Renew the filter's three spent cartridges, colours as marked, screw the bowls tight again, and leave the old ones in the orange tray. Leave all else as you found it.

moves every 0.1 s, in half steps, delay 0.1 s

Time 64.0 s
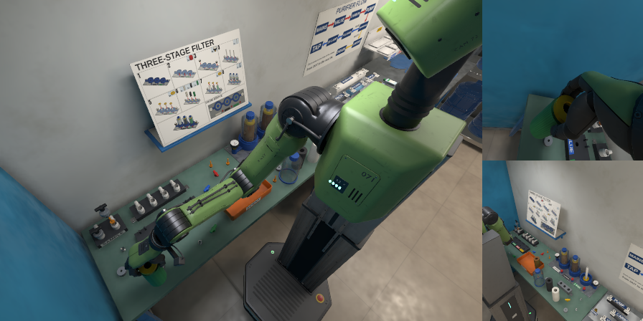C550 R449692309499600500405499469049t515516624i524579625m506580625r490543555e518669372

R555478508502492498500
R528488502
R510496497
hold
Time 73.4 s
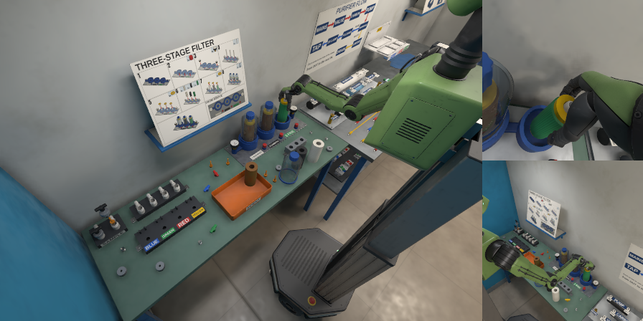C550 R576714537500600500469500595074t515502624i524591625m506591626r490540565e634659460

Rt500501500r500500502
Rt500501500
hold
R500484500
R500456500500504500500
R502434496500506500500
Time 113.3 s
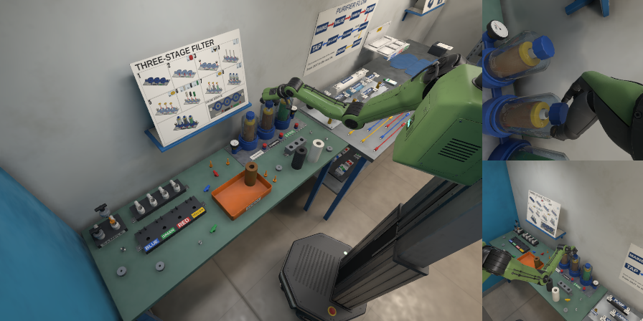C550 R550696515513585551403500526031t515515625i515578625m506544574r490540565e628658447

R499498508463550515500
R498498506467550516500
R500500504475542516500
R502500504479538514500
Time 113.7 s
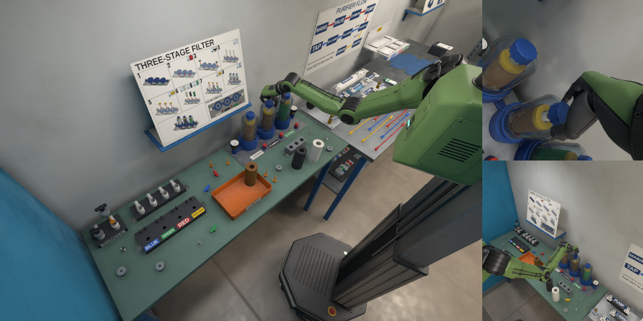C550 R550697515516595525416500555031t515515625i515578625m506544574r490540566e623654450

R502496504481538515500
R502498504483538517500
R502500504483538519500
R502500504483538519500
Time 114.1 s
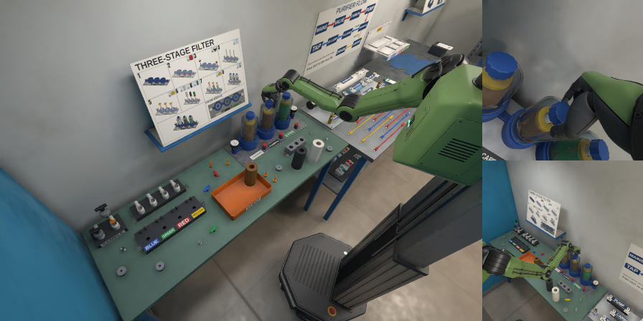C550 R550696515509599508435500576031t515515625i515578625m506544574r490540566e623652451

R504498504487534517500t500507500i500493500
Rt500502500i500497500
R502500500498506502500t500507499i500494499m500500499r500500499
Rt501513498i501488498m500500497r500500497
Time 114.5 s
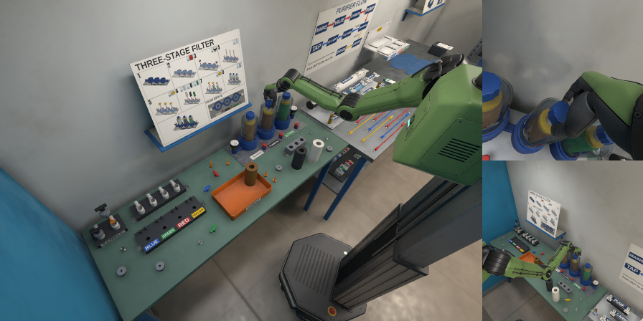C550 R550696515500600500450500587026t515518625i515575626m506544574r490540566e623652452

R500500500500500500500t501518496i502483496
Rm500500497r500500497
R500498500t501517496i502483496m500500497r500500497
R500494498m500500497
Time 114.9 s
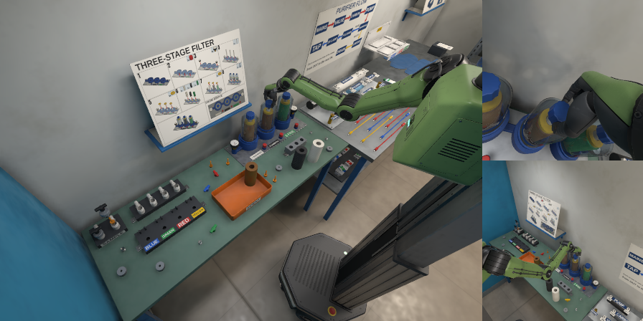C550 R550696516500600500450500587021t515522624i516573625m506544570r490540562e623652452

R500492498m500500497r500500497
R500490500m500500497
R500490500m500500497r500501497
hold
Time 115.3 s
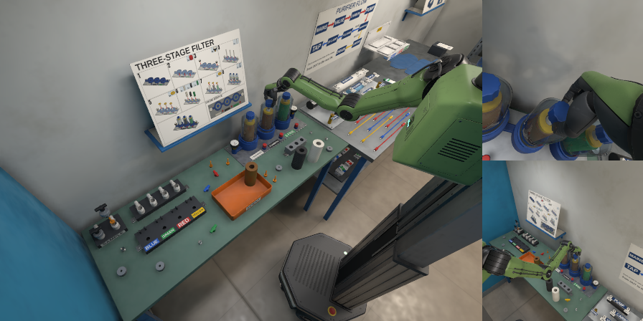C550 R550695515500600500450500587021t515522624i516572625m506544566r490540558e623652452

Rm500500497
Rm500501498r500501499
hold
R500494498
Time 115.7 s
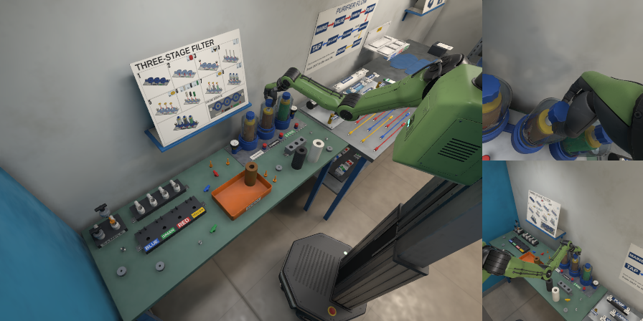C550 R550695516500600500450500587022t515522624i516572625m506545563r490542557e623652452

R500488498r500501499
R500478500500502500500
R500462500500504500500
R500444500500504500500
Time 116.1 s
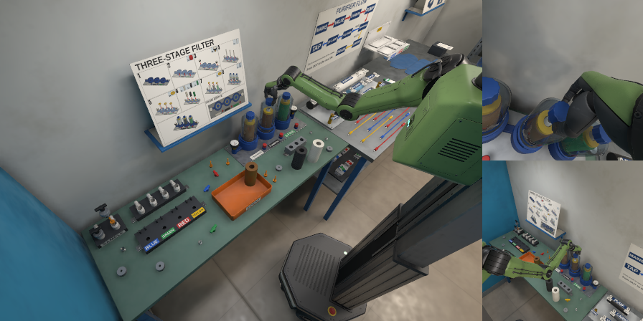C550 R550691516500600500451500587022t515522624i516572625m506545563r490543556e623651453

R500424498500504500500
R500410498500506500500
R500400498500506500500
R500398494
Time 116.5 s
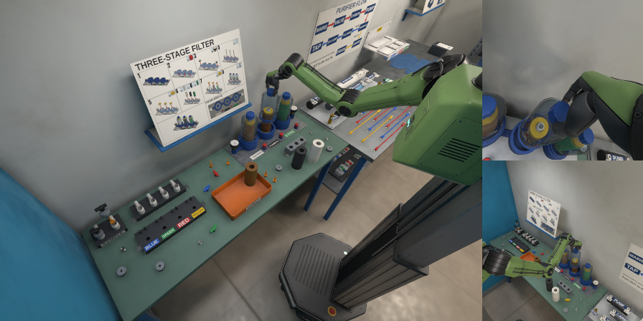C550 R550673515500600500455500589022t515522624i516572625m506545563r490543556e621648456

R501408484
R504430468500498500500
R506452443500492500500
R510472419500486498500
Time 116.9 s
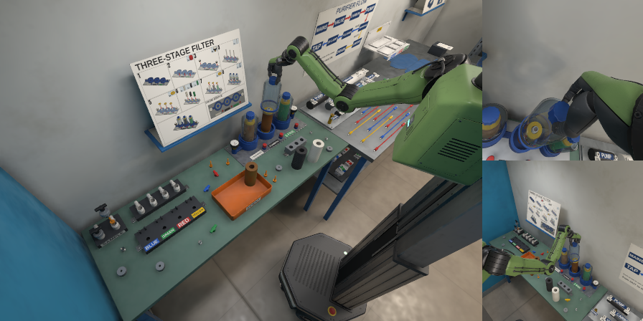C550 R551658509500600500453500588022t515522624i516572625m506545563r490543556e619646456

R511486401500482498500
R512496391498478500500
R512502389500474500500
R514508389500470500500
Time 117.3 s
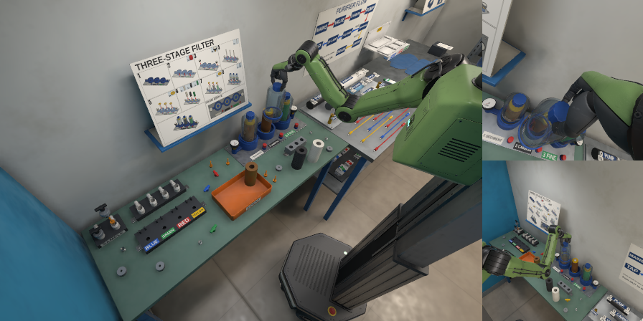C550 R554656488500600501440499580022t515522624i516572625m506545563r490543556e622655447

R518518390498470498500
R524532396498470498500t502516496i501483496
R529544402498472500500
R535554407498474500500
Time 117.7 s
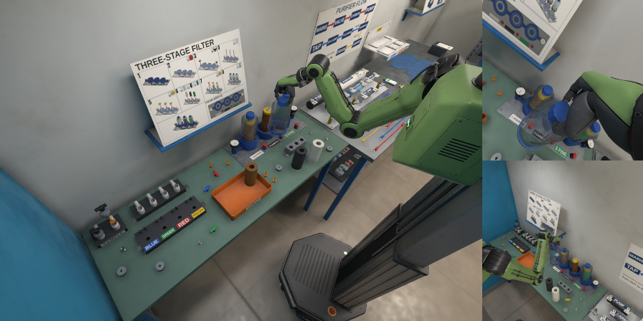C550 R559663467500600500425500566022t516522624i515572625m506545563r490543556e628664433

R538560415498474500500
R538564417500474500500
R538566419500474500500
R538566421498476500500
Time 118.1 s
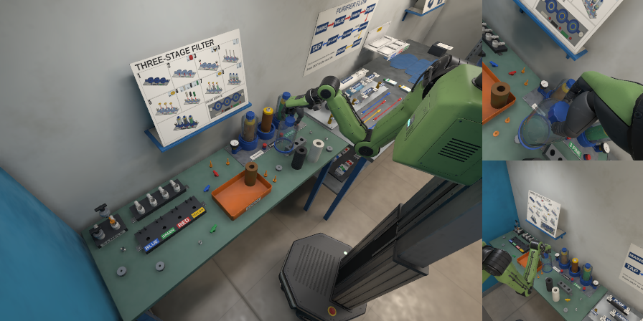C550 R567676449500600500414500550022t516522624i514572625m506545563r490543556e642672415

R537570425498478500500
R531576436498482500500
R523582452500486500500
R514580469
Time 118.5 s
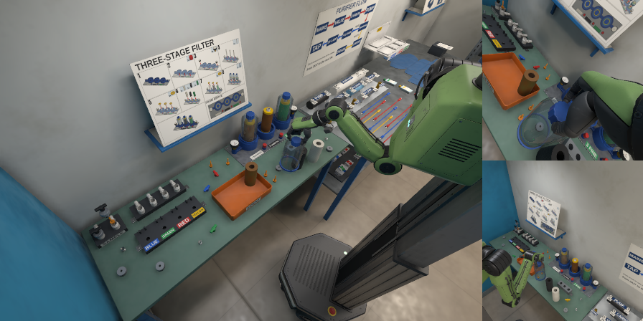C550 R574692436500600500408500538022t516522624i514572625m506545563r490543556e655674398

R505572486
R502558496
R500542500t500516496
R500528500
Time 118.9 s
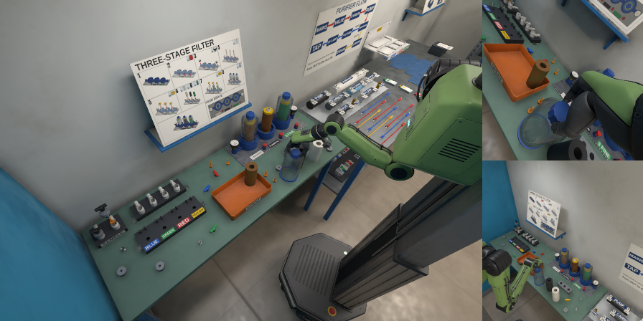C550 R574705434500600500407500538022t516522624i514572625m506545563r490543556e660673394

R500516500
R500508500
hold
R500500500
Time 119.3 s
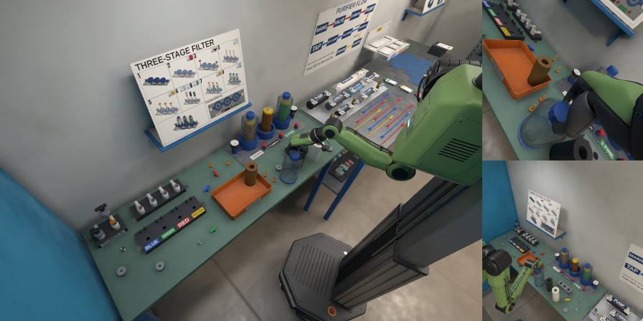C550 R574708434500600500407500538022t515522624i514572625m506545563r490543556e661673394

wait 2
Rt500510498i502490498
Rt500502500i500498500
Rt500499500i500501500
Rt500498500i500502500
Rt500497500i500503500
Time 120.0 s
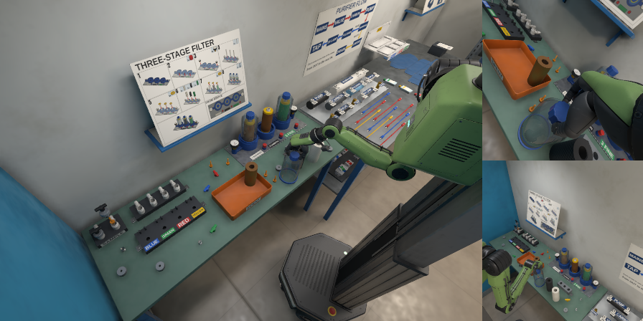C550 R574708434500600500407500538025t515520624i515575625m506545563r490543556e661673394

Rt500493500i500506500m500500502r500499502
Rt500489500i500510500m500499505r500499505
Rm500500506r500499505
Rm500500506r500499506
Rm500500505r500499505
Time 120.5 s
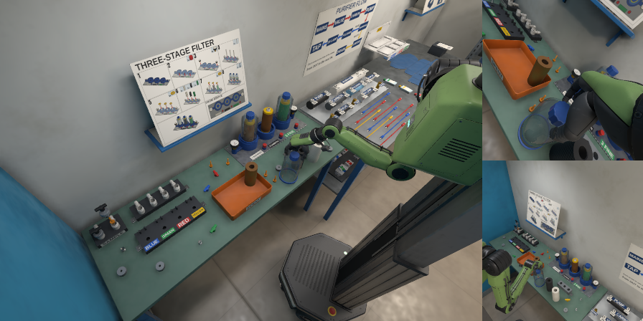C550 R574708434500600500407500538040t515509624i515585625m506544569r490541561e661673394

Rm500499504r500499504
Rm500499503
Rr500500501
Rr500500501
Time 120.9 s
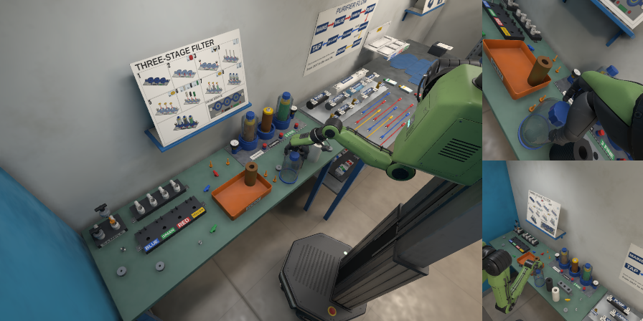C550 R574708434500600500407500538041t515508624i515585625m506543574r490540565e661673394

R500494500
R500480500
R500464500
R500450500
R500446500500498500500
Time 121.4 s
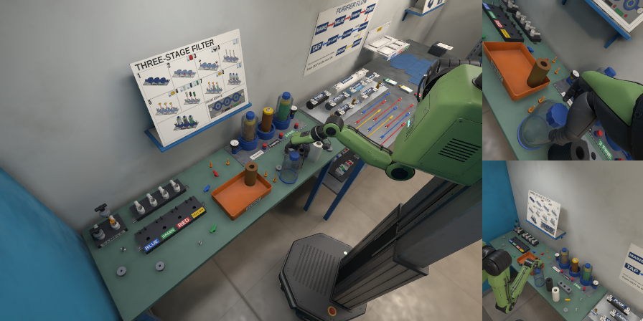C550 R574703434500600500407500538041t515508624i515585625m506543574r490540566e659673394

R500454500
R500468500
R500484500
hold
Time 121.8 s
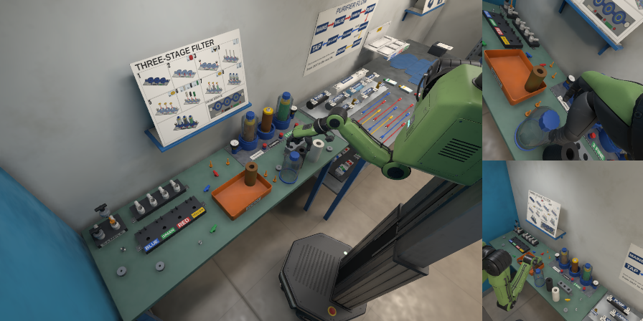C550 R574694434500600500407500537041t515508624i515585625m506543574r490540566e657674396

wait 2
Rt500499501i501502501m500500503
Rt500493501i503509501m499503518
Rt500486500i506512500m498517538
Rt500483498i506516498m499548545
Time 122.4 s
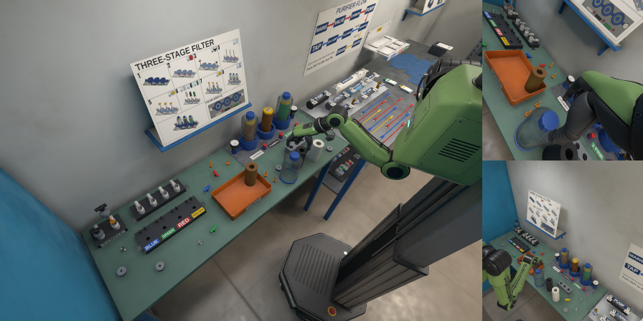C550 R574694434500600500407500537049t515504625i517591626m506544586r490540566e657674395

Rt500487498i506511498m501558530
Ri504507499m502543511
Rm501521501
hold
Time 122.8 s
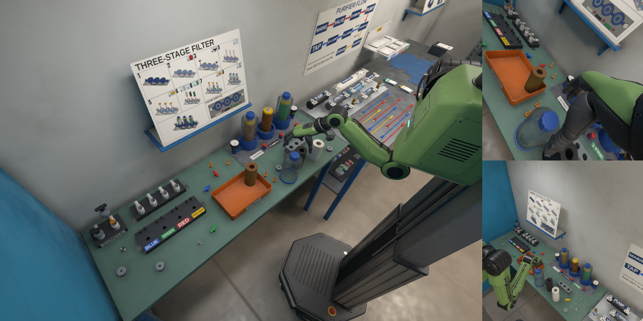C550 R574694434500600500407500537096t515488623i524606624m506602626r490540566e657674395

Rm500502500
R498500502t500506502i500498501m500498500
R492500521500506500500t500516501i500490501m500489499
R485500547500516498500t500515501i500489501m500489500
